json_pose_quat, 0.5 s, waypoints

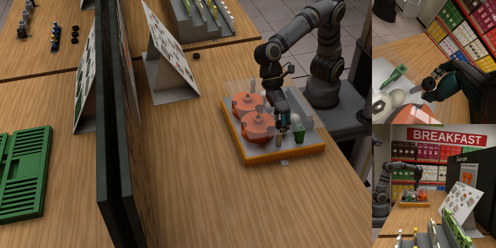R 369 306 146, -1 2 -100, 0 100 2, 45, tips 12 10 105, 17 68 106, 3 68 105. Base. Camera 757 1114 949, -9 -74 -67, -98 19 -8
{"arm": {"position": [0.369, 0.306, 0.146], "rotation": [0.007, 0.001, -1.000, -0.010], "gripper": 0.045, "thumb": [0.012, 0.010, 0.105], "index": [0.017, 0.068, 0.106], "middle": [0.003, 0.068, 0.105]}, "base": [0.000, 0.000, 0.000]}

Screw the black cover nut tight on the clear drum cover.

{"arm": {"position": [0.370, 0.307, 0.143], "rotation": [0.000, 0.349, -0.937, 0.001], "gripper": 0.046}}
